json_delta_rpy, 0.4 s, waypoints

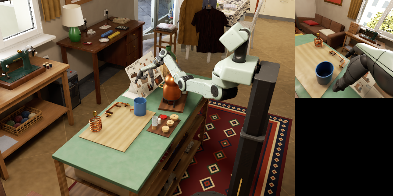R 721 -329 224, -4 37 -93, 95 30 8, 79, tips 19 -10 148, 19 122 149, 8 53 89, -13 48 80. Base. Camera -153 1449 1314, 37 -77 -52, -90 -44 1

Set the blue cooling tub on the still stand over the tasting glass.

{"arm": {"position": {"x": 4.9, "y": 65.2, "z": -39.0}, "rotation": {"roll": -2.7, "pitch": 3.9, "yaw": 14.5}, "thumb": {"thumb_x": 0.0, "thumb_y": -0.1, "thumb_z": 0.0}, "middle": {"middle_x": 0.0, "middle_y": -0.4, "middle_z": -0.2}, "ring": {"ring_x": 0.0, "ring_y": -0.1, "ring_z": -0.6}}, "base": {"forward": 0.2, "left": 0.0, "turn_left": 0.0}}
